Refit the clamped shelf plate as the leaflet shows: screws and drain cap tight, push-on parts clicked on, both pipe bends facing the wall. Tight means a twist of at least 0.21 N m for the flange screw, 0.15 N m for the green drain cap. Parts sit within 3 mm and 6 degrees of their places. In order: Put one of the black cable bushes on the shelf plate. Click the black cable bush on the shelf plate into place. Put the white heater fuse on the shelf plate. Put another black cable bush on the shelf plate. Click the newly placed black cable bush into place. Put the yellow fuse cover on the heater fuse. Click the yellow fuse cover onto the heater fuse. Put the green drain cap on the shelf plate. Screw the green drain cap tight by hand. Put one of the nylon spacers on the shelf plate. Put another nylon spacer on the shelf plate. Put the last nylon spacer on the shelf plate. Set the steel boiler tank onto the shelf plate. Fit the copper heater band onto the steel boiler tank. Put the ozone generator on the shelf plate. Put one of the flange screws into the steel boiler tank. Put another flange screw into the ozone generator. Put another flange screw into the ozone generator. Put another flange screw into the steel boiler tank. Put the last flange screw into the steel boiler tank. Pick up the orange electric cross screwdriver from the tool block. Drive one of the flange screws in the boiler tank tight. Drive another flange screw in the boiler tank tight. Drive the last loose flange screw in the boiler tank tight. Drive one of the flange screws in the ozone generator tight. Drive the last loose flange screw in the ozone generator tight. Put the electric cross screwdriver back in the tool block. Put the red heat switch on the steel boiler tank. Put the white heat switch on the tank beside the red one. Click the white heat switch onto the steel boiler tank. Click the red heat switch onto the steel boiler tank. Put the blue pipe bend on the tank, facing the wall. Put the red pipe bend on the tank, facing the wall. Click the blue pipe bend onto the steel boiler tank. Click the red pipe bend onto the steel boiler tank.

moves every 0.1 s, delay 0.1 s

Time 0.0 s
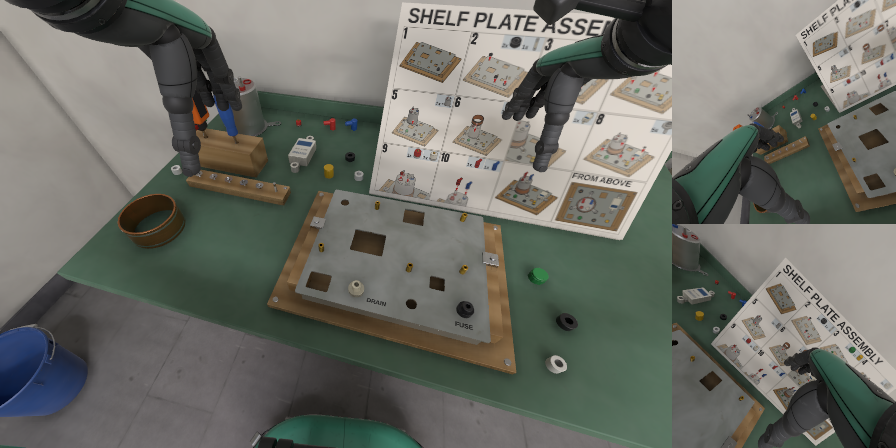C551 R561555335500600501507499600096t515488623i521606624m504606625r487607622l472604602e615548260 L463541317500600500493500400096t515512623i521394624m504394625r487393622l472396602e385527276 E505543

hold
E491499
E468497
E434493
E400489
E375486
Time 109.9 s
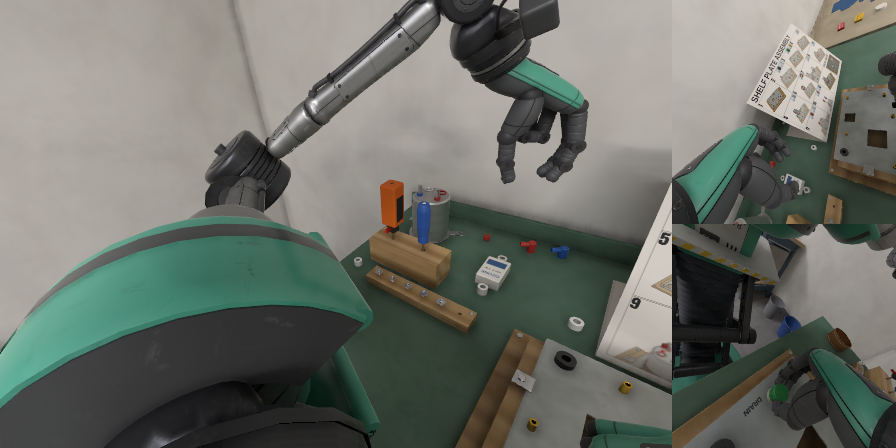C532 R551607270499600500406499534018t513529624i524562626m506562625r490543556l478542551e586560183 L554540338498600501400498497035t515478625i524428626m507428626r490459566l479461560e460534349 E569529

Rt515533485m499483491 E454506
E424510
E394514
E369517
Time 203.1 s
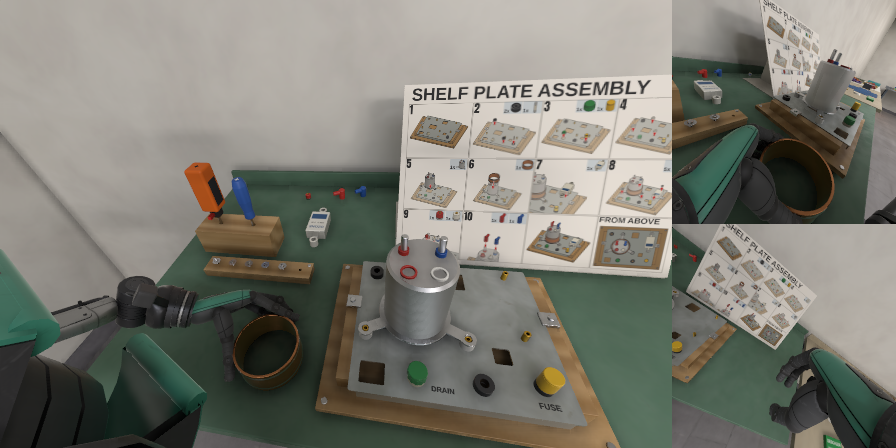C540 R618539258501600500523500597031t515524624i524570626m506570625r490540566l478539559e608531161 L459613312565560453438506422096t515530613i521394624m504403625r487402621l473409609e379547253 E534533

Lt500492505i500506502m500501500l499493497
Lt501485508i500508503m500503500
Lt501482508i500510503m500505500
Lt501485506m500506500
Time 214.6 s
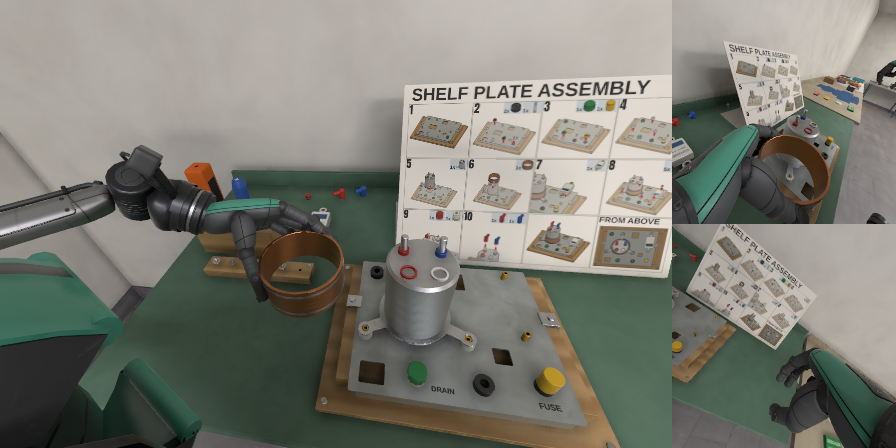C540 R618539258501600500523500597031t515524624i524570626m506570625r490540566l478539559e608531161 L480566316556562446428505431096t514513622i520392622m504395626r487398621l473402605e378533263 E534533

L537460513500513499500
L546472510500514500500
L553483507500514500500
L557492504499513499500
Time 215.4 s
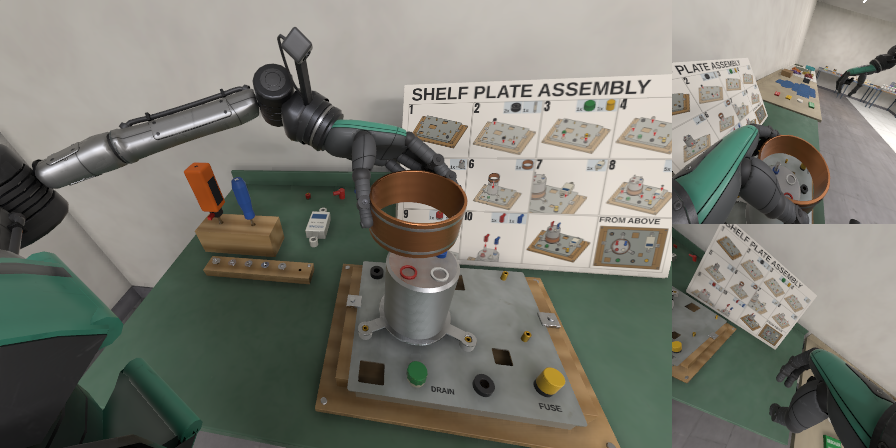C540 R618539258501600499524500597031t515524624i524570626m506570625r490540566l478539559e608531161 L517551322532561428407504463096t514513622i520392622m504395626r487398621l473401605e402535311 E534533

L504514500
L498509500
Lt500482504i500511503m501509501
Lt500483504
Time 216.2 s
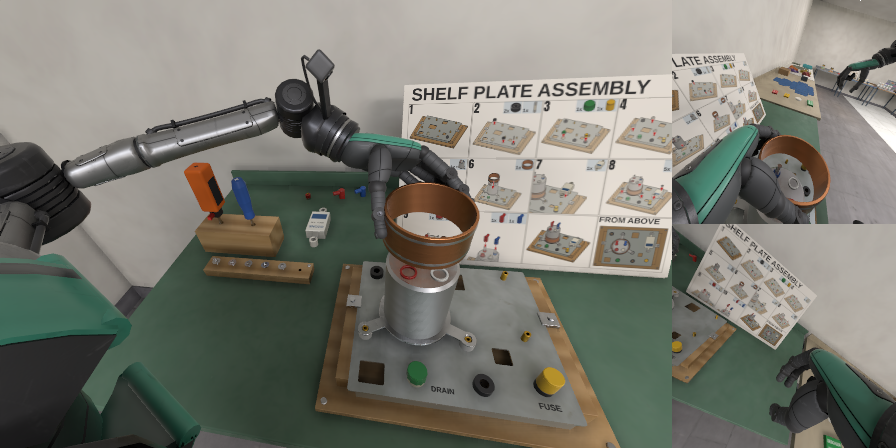C540 R618539258501600499523500597031t515524624i524570626m506570625r490540566l478539559e608531161 L520556322531561427407504464096t513513622i521393623m504395626r487398621l472401605e407537315 E534533

L500512500498500499500
L500520499497500498500t502481504i499510503
L500521499497500498500
L500517500
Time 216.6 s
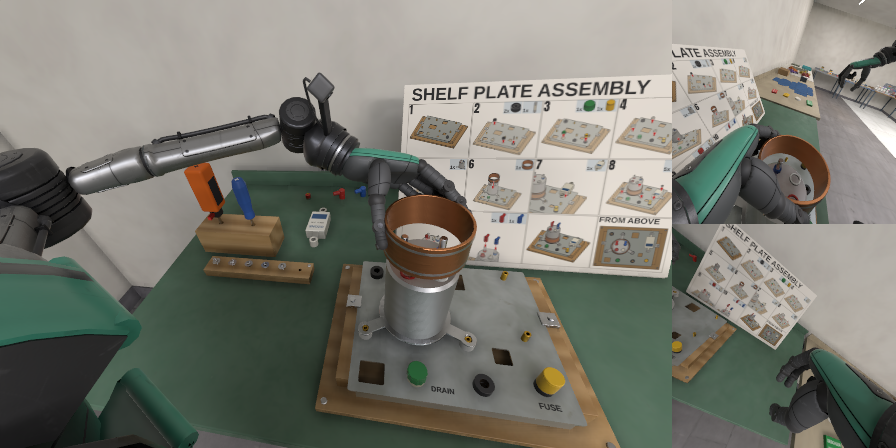C540 R618539258501600499523500597031t515524624i524570626m506570625r490540566l478539559e608531161 L520561321532559426407505464096t514513622i520392622m504395626r487398621l472401605e406538315 E534533

L500513500
L500511500
L500510499
L500510499t499481504
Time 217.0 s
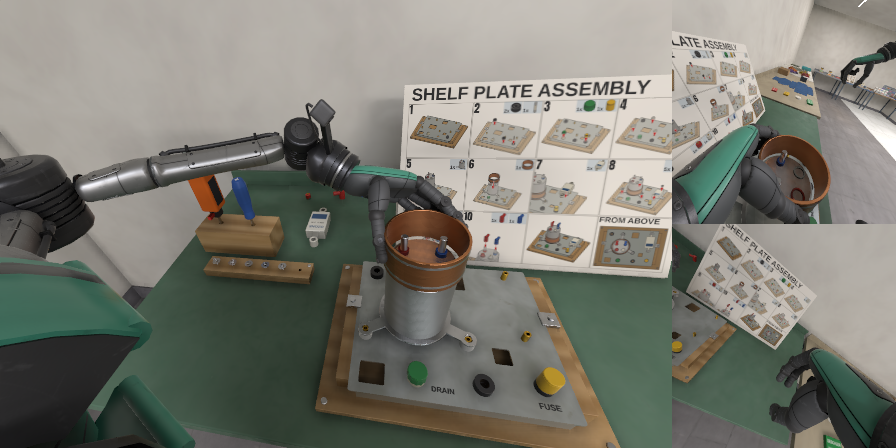C540 R618539258501600499523500597031t515524624i524570626m506570625r490540566l478539559e608531161 L520567322532558425407505463096t515513622i520392622m504395626r487398621l472401605e407539315 E534533

L500510500
L500508500e501498501
L500504500
hold
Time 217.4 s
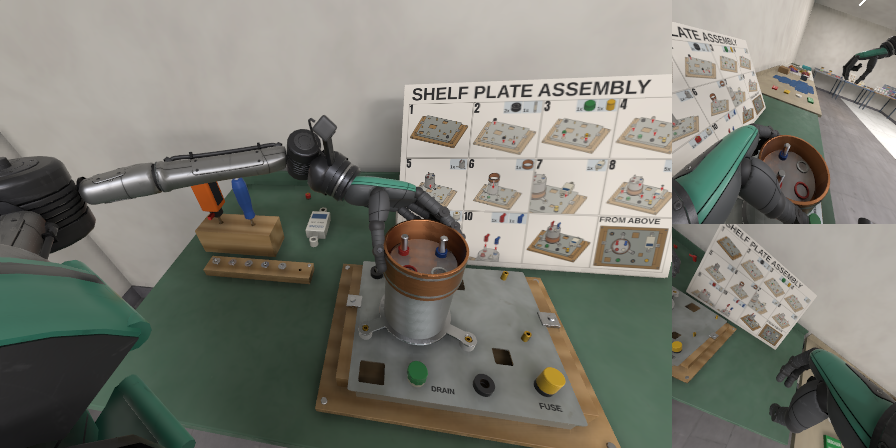C540 R618539258501600499523500597031t515524624i524570626m506570625r490540566l478539559e608531161 L520571321532558425407505464096t513513622i520392622m504395626r487398621l472401605e407540315 E534533

hold
L500507500
L500516500
L500520499
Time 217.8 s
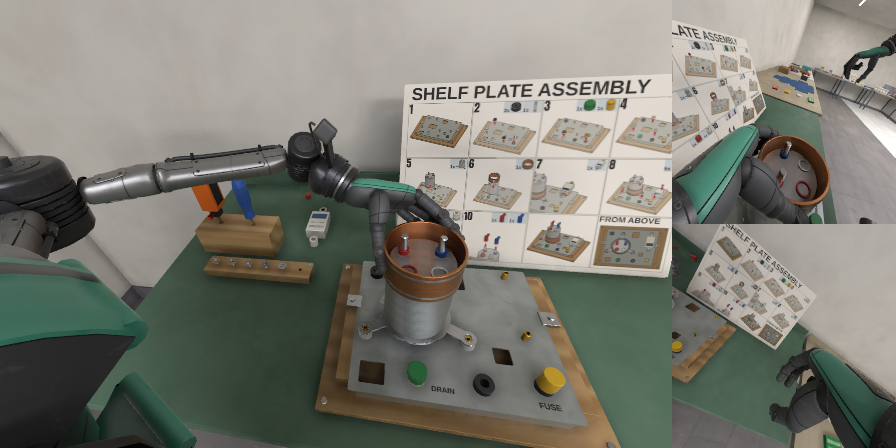C540 R618539258501600500523500597031t515524624i524570626m506570625r490540566l478539559e608531161 L521573322532558425407505463096t513513622i520392622m504395626r487398621l472401605e407540315 E534533

L499520499
L499521500
L500522500t502480504i500511503
L500524500
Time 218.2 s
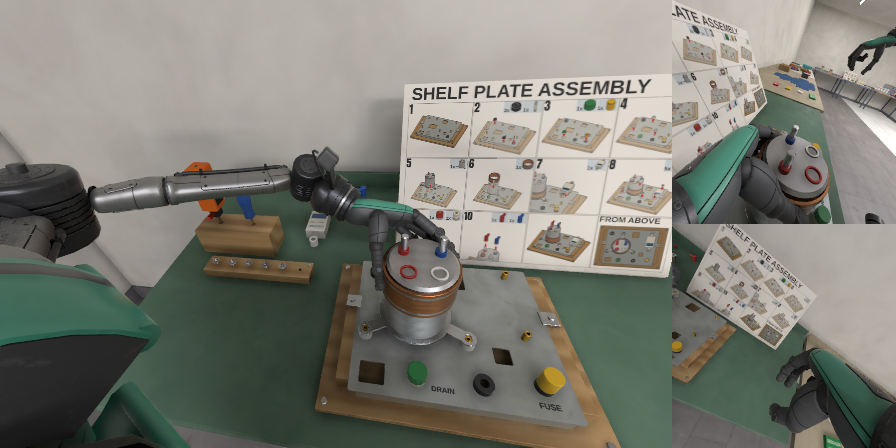C540 R618539258501600499523500597031t515524624i524570626m506570625r490540566l478539559e608531161 L520582322532558425407505463096t513513622i520392622m504395626r487398621l472401605e408542315 E534533

L500525500
L500522500
L500518499
L499513500
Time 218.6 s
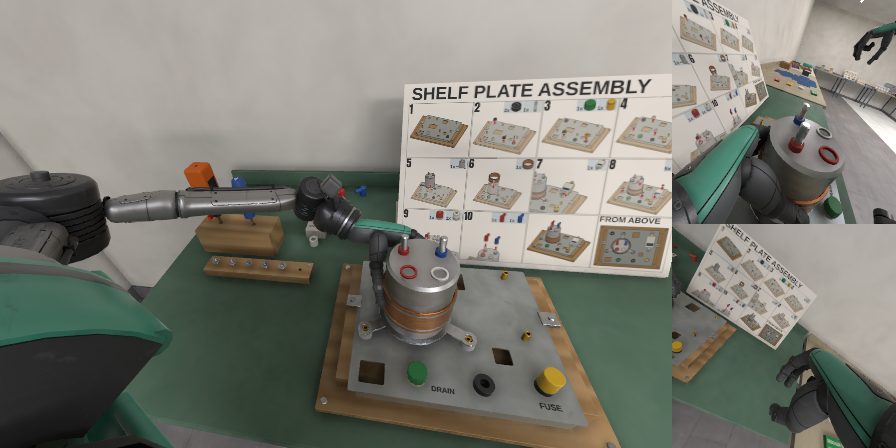C540 R618539258501600499523500597031t515524624i524570626m506570625r490540566l478539559e608531161 L521592322532558425407505463096t514513622i520393622m504395626r487398621l472401605e409545316 E534533

L499510500
L500508500
L500508500
hold
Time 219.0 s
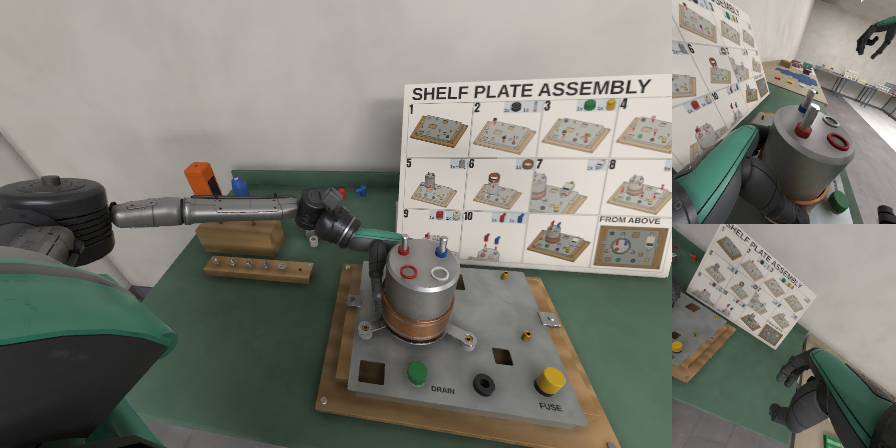C540 R618539258501600499523500597031t515524624i524570626m506570625r490540566l478539559e608531161 L520597322532558425407505463096t514513622i520393622m504395626r487398621l472401605e410547316 E534533

L500501500
Lt500481503m500511501
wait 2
Lt499492502i500506502m500506501l500499500
Lt500501500i500501500m500501500
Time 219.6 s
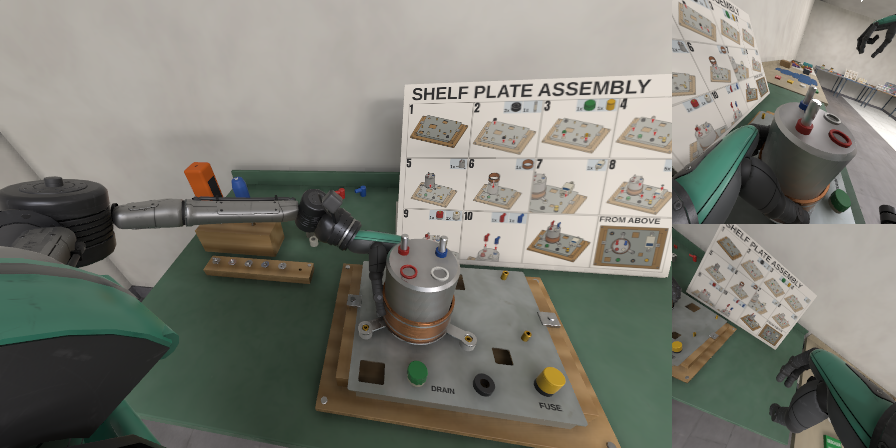C540 R618539258501600500523500597031t515524624i524570626m506570625r490540566l478539559e608531162 L520597322533558425407505463096t515511623i521392622m504395626r487398621l472401605e410547316 E534533

Lt500502500i500500499m500499500r500499500
Lt500501500i500499499m500499499r500498500l500499499
Lt499500500i500498499m500498499r500497500l500498499
Lt499500500i500497499m500498499r500497500
Lt500506496i500490494m500492495r500489495l500491494
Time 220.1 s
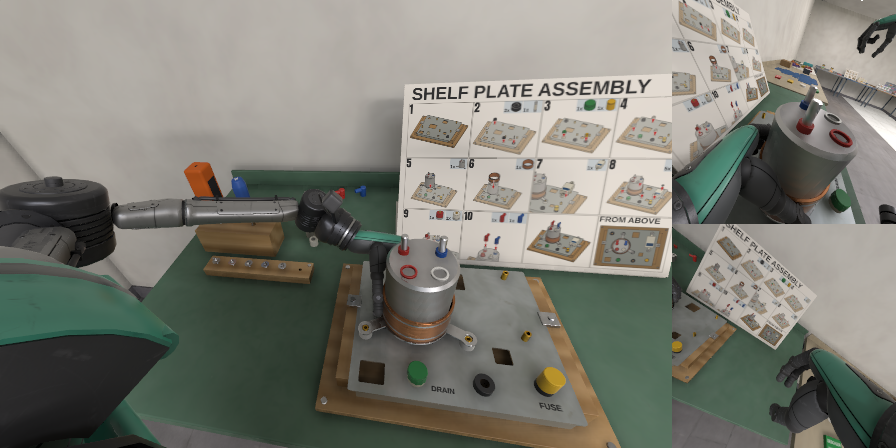C540 R618539258501600499523500597031t515524624i524570626m506570625r490540566l478539559e608531161 L520597322532558425407505463096t515517621i521390621m504392625r487396621l472399604e410547316 E534533

Lt500513492i500487492m500489493r500489494l500489492
Lt500512491i500491494m500492495r500489494
Lt497504496i500497498l499493495
Lt500498500i500502501
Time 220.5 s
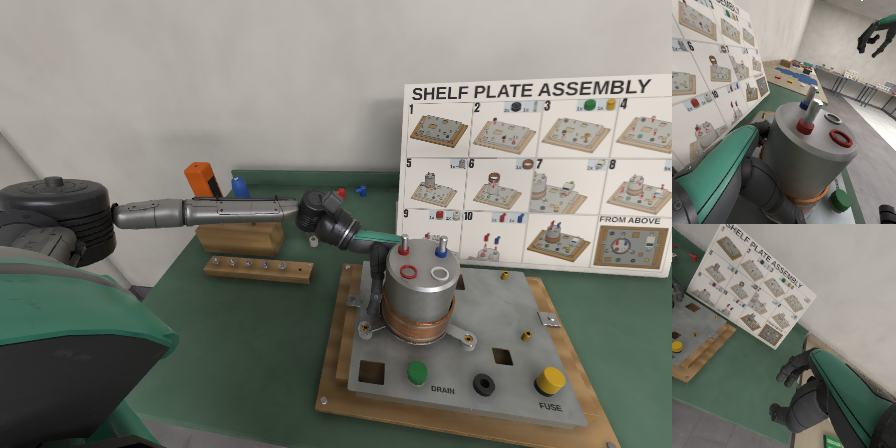C540 R618539258501600499523500597031t515524624i524570626m506570625r490540566l478539559e608531161 L520597322532558425407505463096t515528615i521378613m504382618r487384616l472388597e410547316 E534533

Lt501496503i500504503
Li500504503
hold
L499494503t500499500
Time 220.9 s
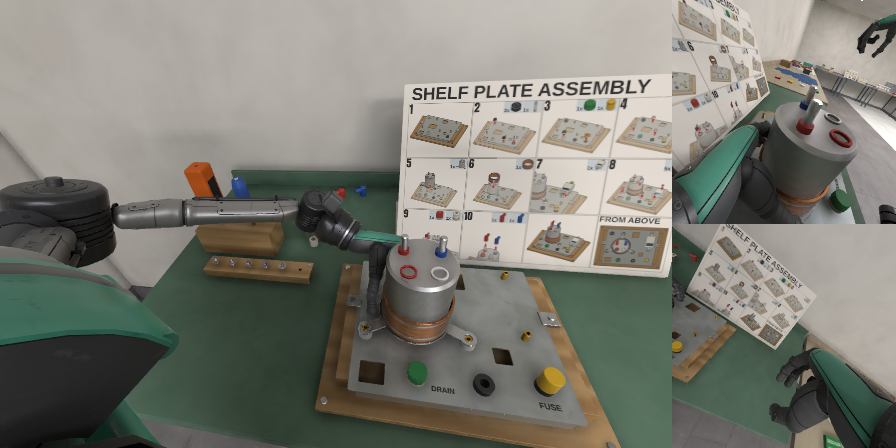C540 R618539258501600499523500597031t515524624i524570626m506570625r490540566l478539559e608531161 L520597322532558425407505463096t515525616i521381616m504382618r487381614l471384594e410547316 E534533

L496485507
L492476515e496489499
L488472523
L485477529
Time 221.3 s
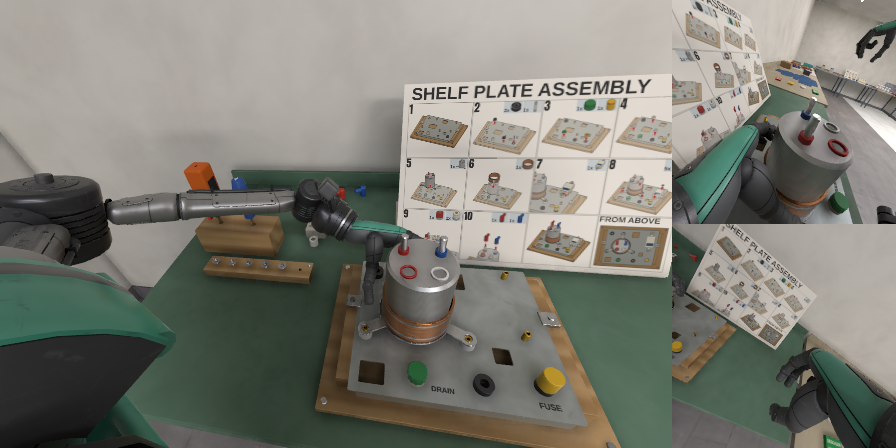C540 R618539258501600500523500597031t515524624i524570626m506570625r490540566l478539559e608531161 L519592325532558425407505463096t515524616i521382617m504382618r487381614l471384594e409545316 E534533

L482489531
L484497528
L488499521
L493500512
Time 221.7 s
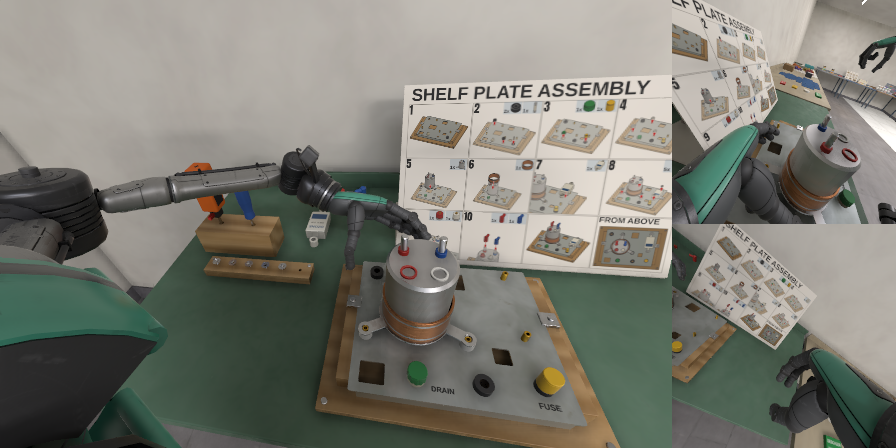C540 R618539258501600499523500597031t515524624i524570626m506570625r490540566l478539559e608531161 L512586337533558425407505463096t515524616i521382617m504382618r487381614l471384594e409544316 E534533

hold
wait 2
Li500501501
Lt500498502i500504503m500502501r500501500
Lt500494505i500508506m500506504r500504503l500502502
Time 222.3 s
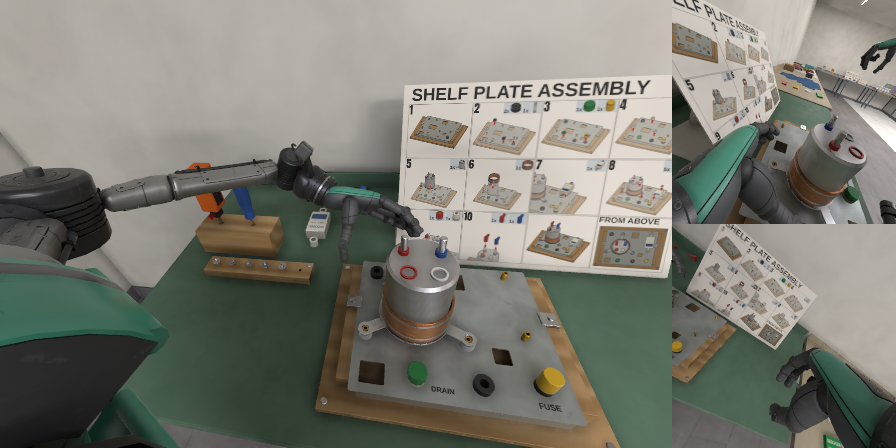C540 R618539258501600499524500597031t515524624i524570626m506570625r490540566l478539559e608531161 L510586340533558425407505463096t515524616i521382617m504382618r487381614l471384594e410544316 E534533

Lt502491506i500510506m500509506r500508505l500506505
Lt501490505i500509505m500510506r500509506l500507506
Lt500493502r500508504l500507505
Lt499497501l500506504
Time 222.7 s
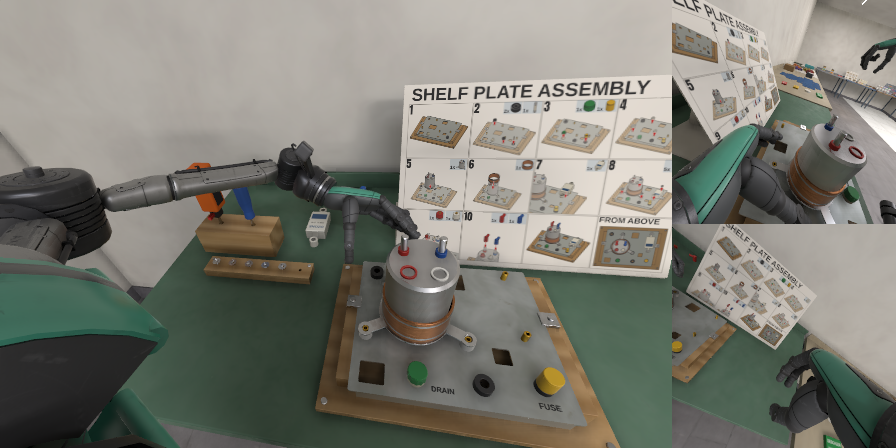C540 R618539258501600499523500597031t515524624i524570626m506570625r490540566l478539559e608531161 L510586340533558425407505463096t516516622i521392623m504390624r487388619l471390598e410544316 E534533

hold
hold
hold
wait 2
L497500503501496501500t500494501i500509501m500505499r500507500l501504502
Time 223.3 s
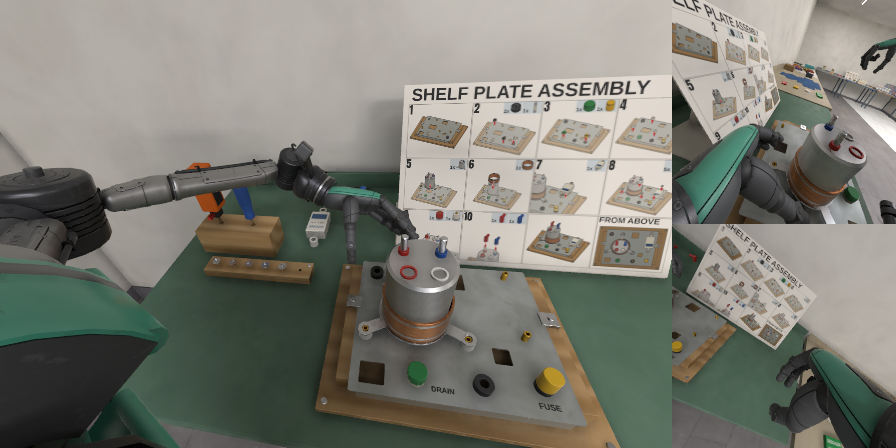C540 R618539258501600499523500597031t515524624i524570626m506570625r490540566l478539559e608531161 L510586340533558425407505463096t515513623i521395624m504394626r487393621l472396602e410544316 E534533

L495501505503492501500t500489501i500515501m500511499r500513500l501508504
L493501508504488502500t500486501m500512500r500513500
L492502509505485503500t500493500i500505500m500506500r500506500
L491503510505483503500t500495500i500501500m500506500r500504500l500505502
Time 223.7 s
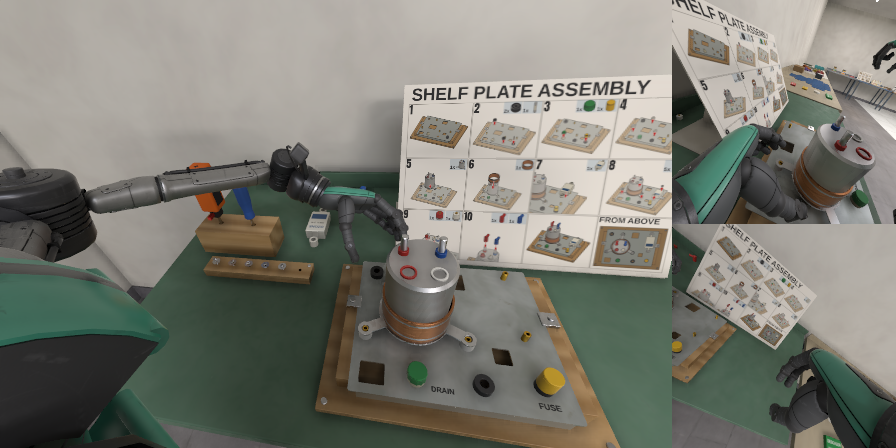C540 R618539258501600499523500597031t515524624i524570626m506570625r490540566l478539559e608531161 L508587342539561431411505454080t515502624i521408625m504404625r487405621l473402606e406543314 E534533

L490503511505483504500t500494500i500504500m500502500
L490503511505483504500t500498500i500501500m500502500
L491503511505482504500m500501500l500501501
L491504511504482505500
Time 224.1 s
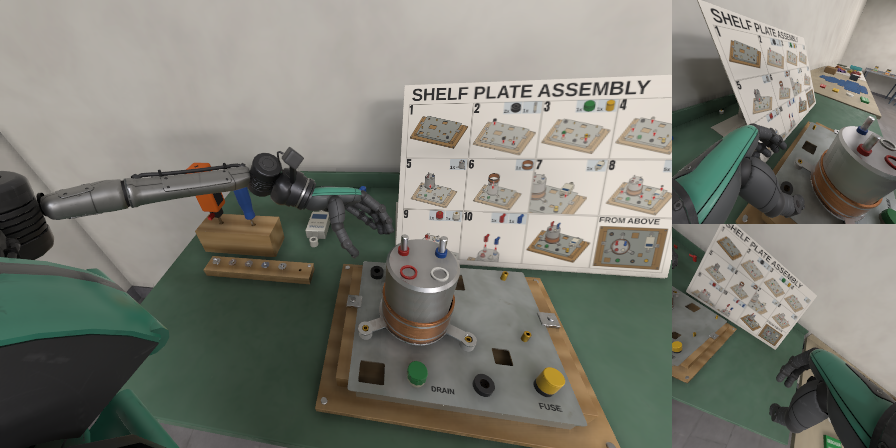C540 R618539258501600499523500597031t515524624i524570626m506570625r490540566l478539559e608531161 L505588347550568447425504434070t515495624i521411625m504408625r488409621l473407607e398539307 E534533

L491503511504482505500i500499500
L491502511504483505500
L492502511503483505500
L492503511503482506500
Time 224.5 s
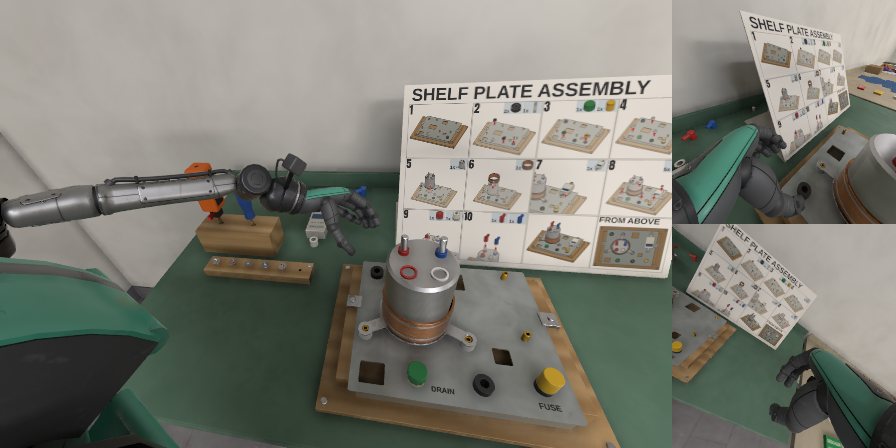C540 R618539258501600499523500597031t515524624i524570626m506570625r490540566l478539559e608531161 L501590353557575465445503417072t515496624i521410625m504409625r488409621l473407608e394537302 E534533

L492503511503482506500
L492503511503482506500
L492503511502482507500
L492503512501482507500
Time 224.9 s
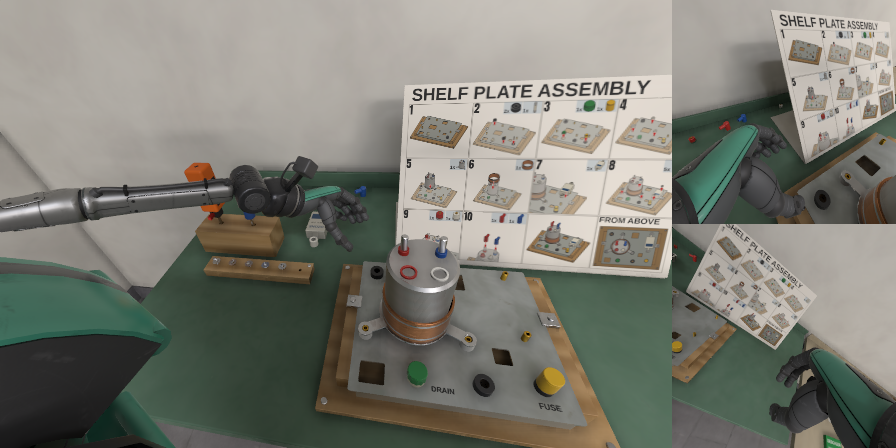C540 R618539258501600499523500597031t515524624i524570626m506570625r490540566l478539559e608531161 L498592358557581483467503406072t515496624i521410625m504409625r488409621l473407608e392536300 E534533

L493503513501482506500
L493503512501482506500
L493503512501482506500
L493503512500482507500
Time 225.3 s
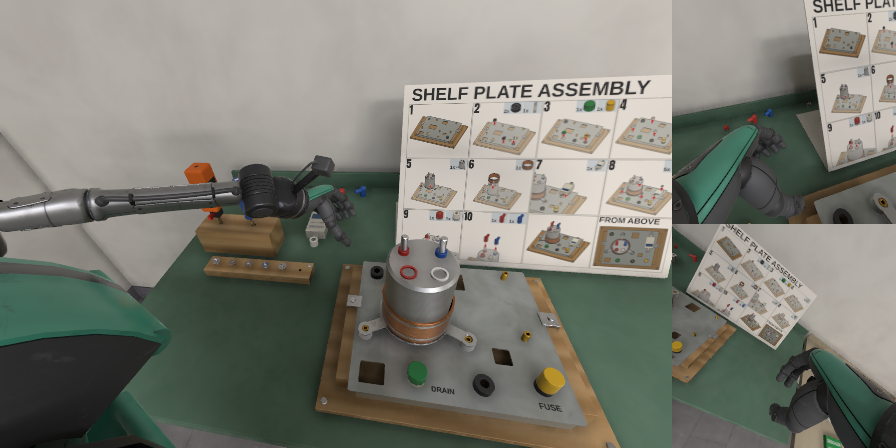C540 R618539258501600499523500597031t515524624i524570626m506570625r490540566l478539559e608531161 L494594364551586498493502400072t515496624i521410625m504409625r488409621l473407608e393537302 E534533

L494503512499482507500
L494503512499482506500
L493503512499482506500
L493503512498482507500
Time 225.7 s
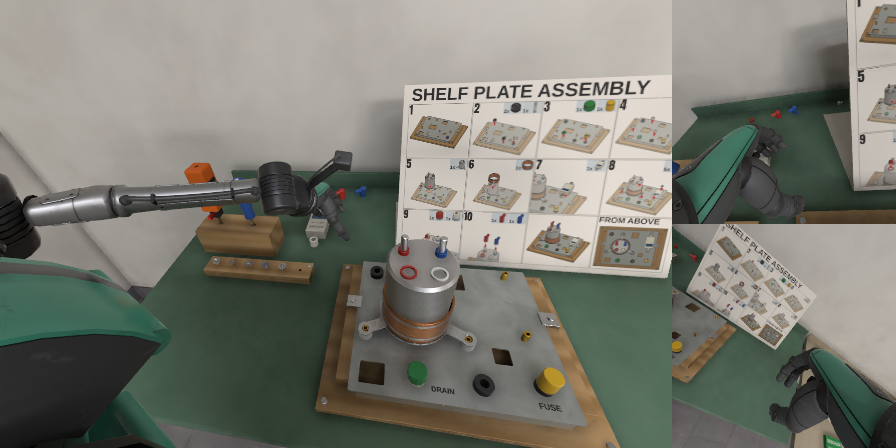C540 R618539258501600499523500597031t515524624i524570626m506570625r490540566l478539559e608531161 L491595369542590510519502402072t515496624i521410625m504409625r488409621l473407608e398539307 E534533

L494503512498483507500e517503516
L494504512498483506500e519502516
L493503513497482506500
L493504512496482506500
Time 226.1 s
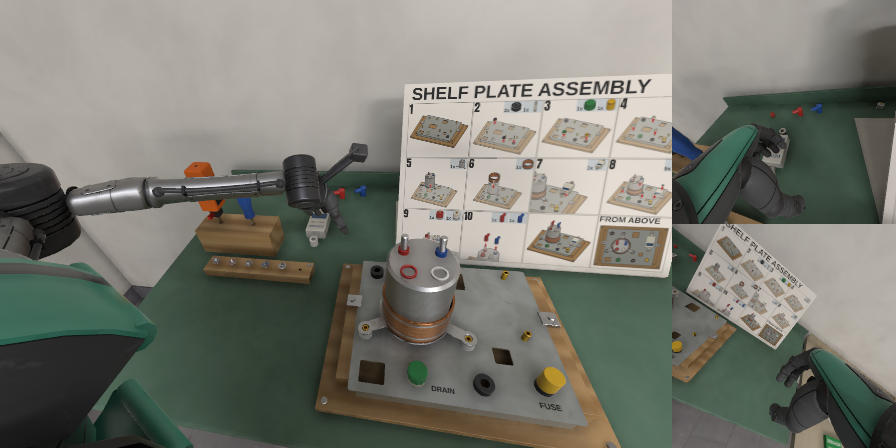C540 R618539258501600499523500597031t515524624i524570626m506570625r490540566l478539559e608531161 L487596374530594517544502410072t515496624i521410625m504409625r488409621l473407608e405540313 E534533

L494503513496483505500
L494503513496483505500
L494503513496482505500
L494503513496482505500
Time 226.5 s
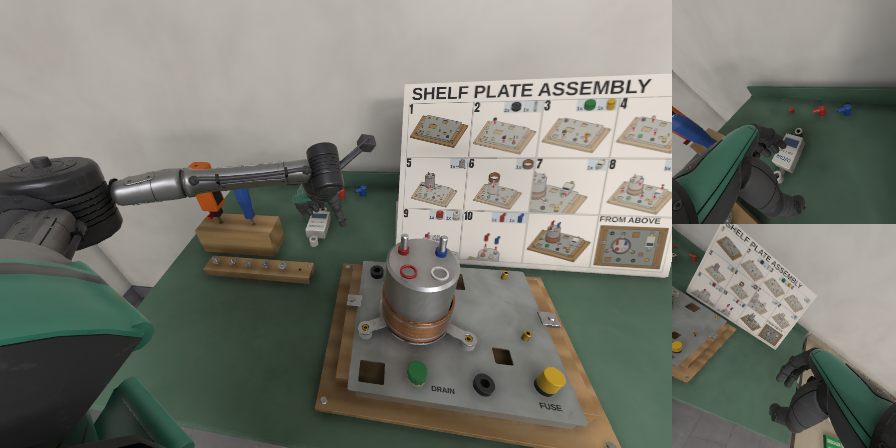C540 R618539258501600500524500597031t515524624i524570626m506570625r490540566l478539559e608531161 L484598380519597517565501424072t515496624i521410625m504409625r488409621l473407608e414542319 E534533

L493504513495483505500
L493504514495483504500
L493503514495482503500
L493503514495482503500e524500508
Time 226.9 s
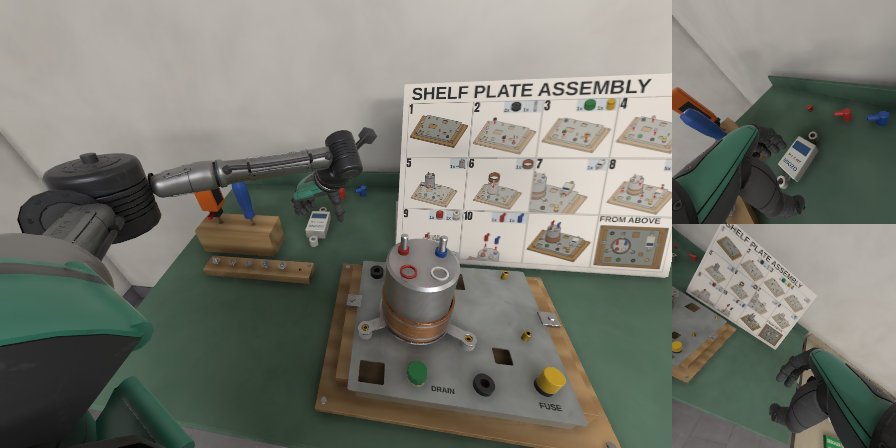C540 R618539258501600499523500597031t515524624i524570626m506570625r490540566l478539559e608531161 L481600385509599513582500443072t515496624i521410625m504409625r488409621l473407608e424544324 E534533

L493503514494483503500
L493503514494483503500
L493504513494483502500
L494504511495484501500
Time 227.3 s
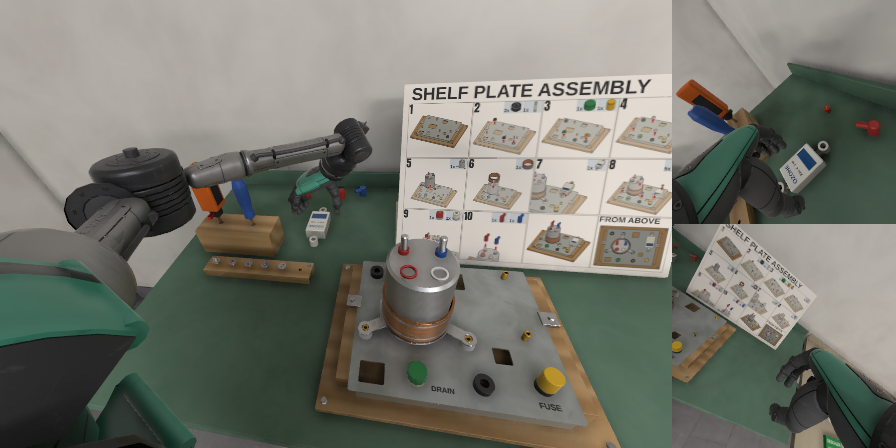C540 R618539258501600500523500597031t515524624i524570626m506570625r490540566l478539559e608531161 L477601391502600506594500467072t515496624i521410625m504409625r488409621l473407608e435545327 E534533

L495505509496487501500
L497509505498492501500
L498512503
L499508502
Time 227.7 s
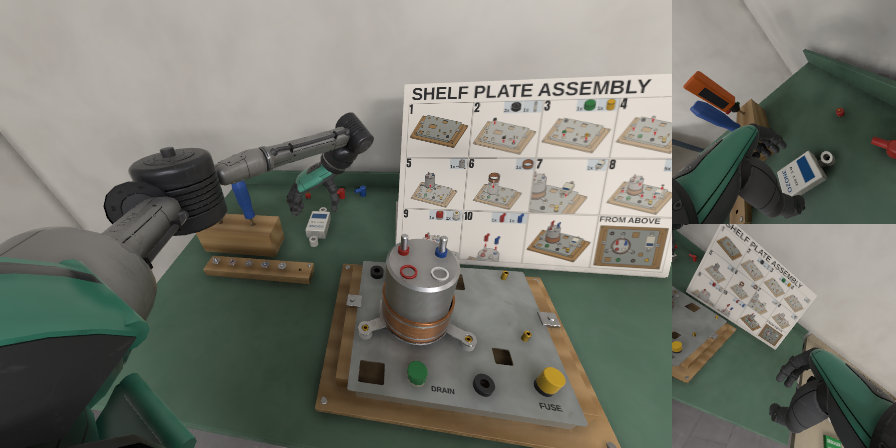C540 R618539258501600499523500597031t515524624i524570626m506570625r490540566l478539559e608531161 L475604394501600499599499485072t515496624i521410625m504409625r488409621l473407608e444547328 E534533

L499503501
hold
hold
hold
L499511499499500500500
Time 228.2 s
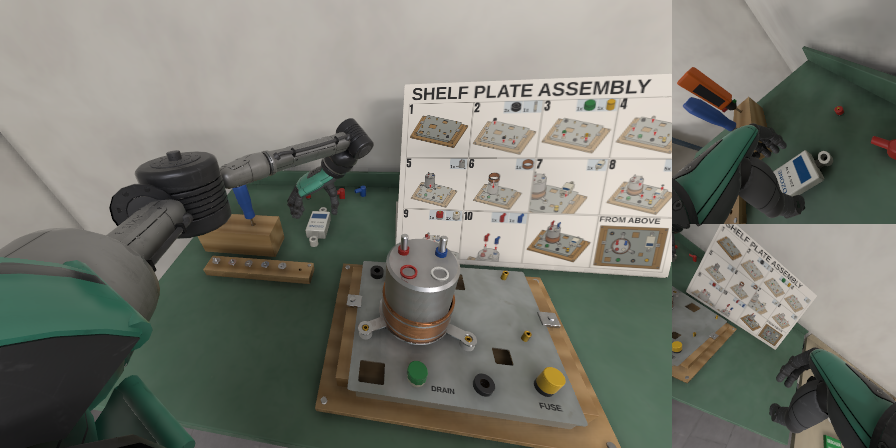C540 R618539258501600499523500597031t515524624i524570626m506570625r490540566l478539559e608531161 L475606395500600500599500485072t515496624i521410625m504409625r488409621l473407608e444547328 E534533

L499521499
L500523499
L500517500
L500509500
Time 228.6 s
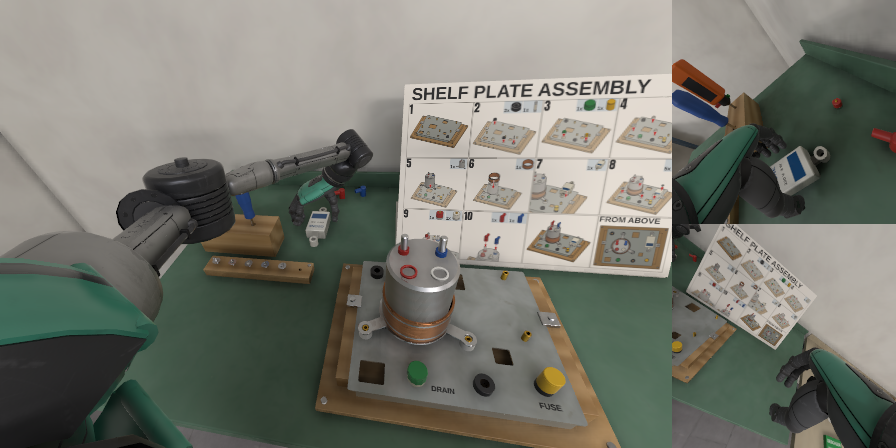C540 R618539258501600499523500597031t515524624i524570626m506570625r490540566l478539559e608531161 L475613394500600499599500485072t515496624i521410625m504409625r488409621l473407608e446550328 E534533

hold
L500500500
Lt500496500i500503500m500503500r500504500l500502501
Lt500494500i500505500m500505500r500506500l500505501
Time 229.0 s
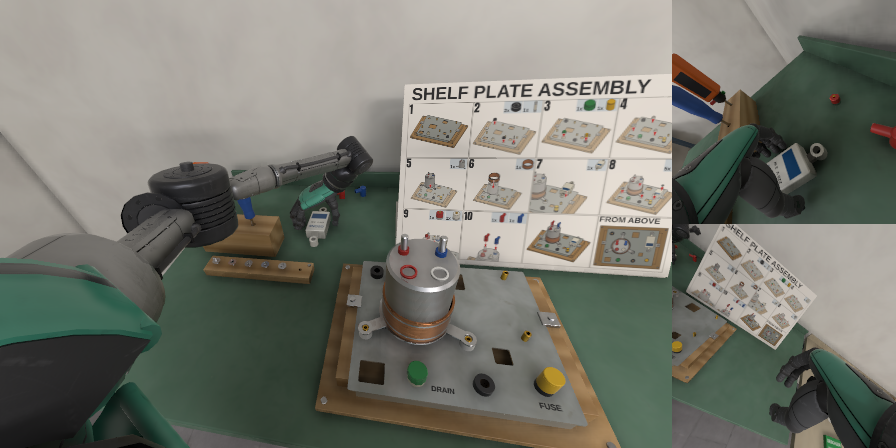C540 R618539258501600500523500597031t515524624i524570626m506570625r490540566l478539559e608531161 L475616395500600499599500485071t515496624i521410625m504409625r488409621l473408608e446551328 E534533

Lt500494500i500505500m500505500r500506500
Lt500495500i500505500m499505500r500506500l500505500
Lt499495500i500505500m499505500r500505500l500505500
Lt499496500i500505500m500505500r500505500l500505500
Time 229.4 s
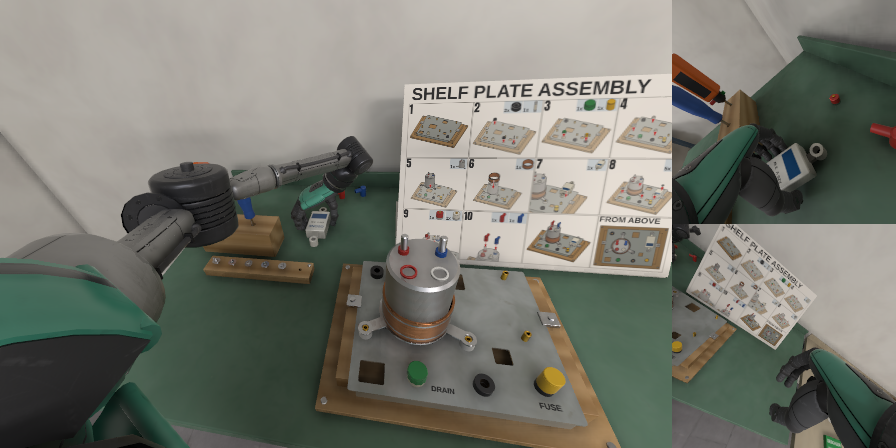C540 R618539258501600499523500597031t515524624i524570626m506570625r490540566l478539559e608531161 L475616395500600499599500485058t516489624i521416625m504416625r488417621l473414609e446551328 E534533

Lt500496500i500505500m500505500r500505500l500505500
Lt500496500i500505500m500505500r500505500l499505500
Lt500496500i500505500m500505500r500505500l499505500
Lt500501500i500505500m500505500r500504500l500505500
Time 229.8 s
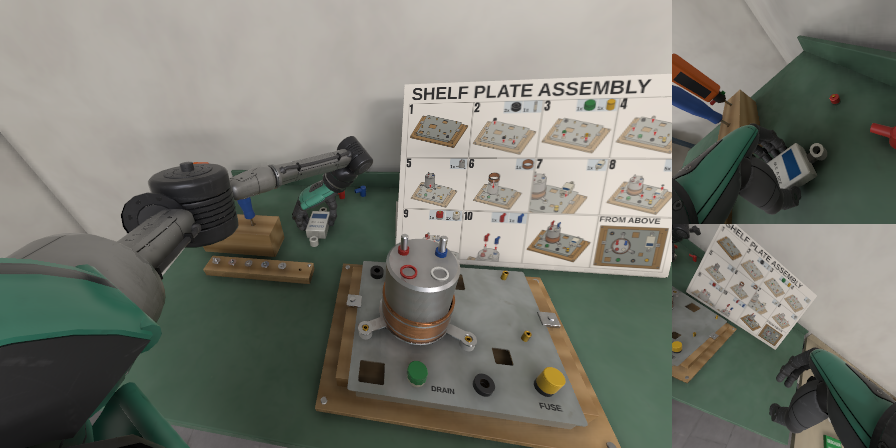C540 R618539258501600499523500597031t515524624i524570626m506570625r490540566l478539559e608531161 L475616395500600499599500485048t515485624i521422625m504422625r488423621l472421609e446551328 E534533

Li500499500m500501500r500499500l500506500
Lt500489499i500504500m500501500r500501500l500502500
Lt501476496i500509498m500503499r500502500
Lt502469493i500515497m500506498r500503500
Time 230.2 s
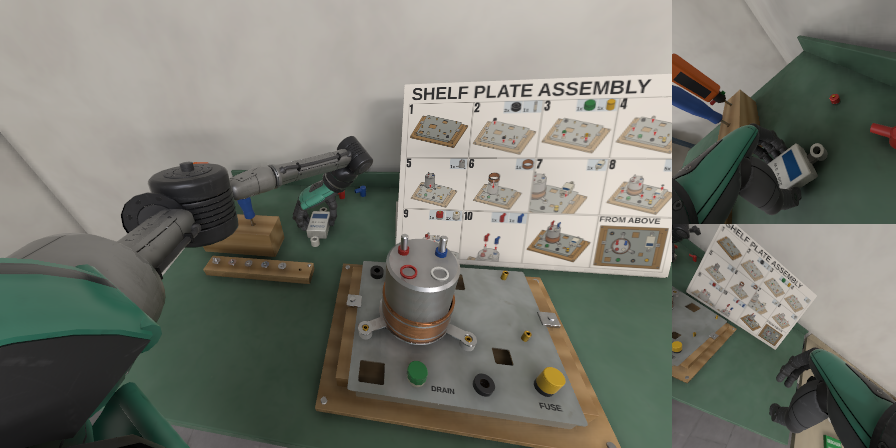C540 R618539258501600499523500597031t515524624i524570626m506570625r490540566l478539559e608531161 L475616395500600499599500485046t515485624i521424626m504423625r488424621l472426609e446551328 E534533

Lt502472493m500507498r500504500
Lt501471493i499518497m501509498l500503500
Lr500505499
Ll500502500
Li500517496
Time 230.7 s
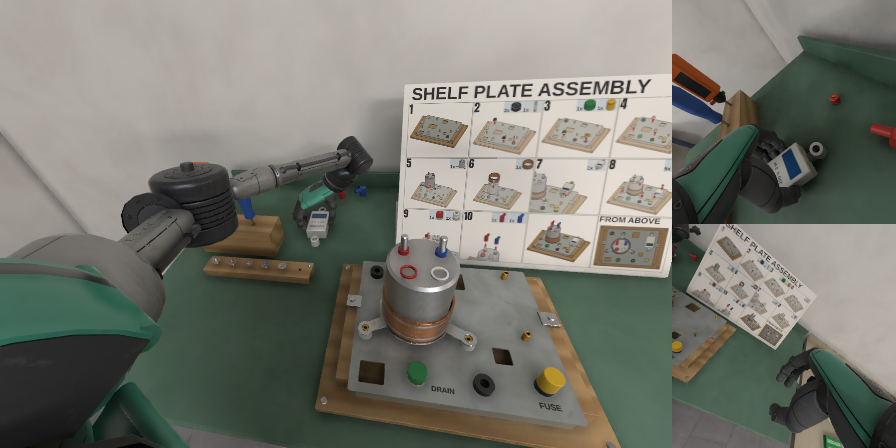C540 R618539258501600499523500597031t515524624i524570626m506570625r490540566l478539559e608531161 L475616395500600499599500485044t516483624i521424626m504424625r487425622l472427609e446551328 E534533

L500498500
L500488499
L501478498500501500500e494488502
L505474495500506500500
L509475492500513500500
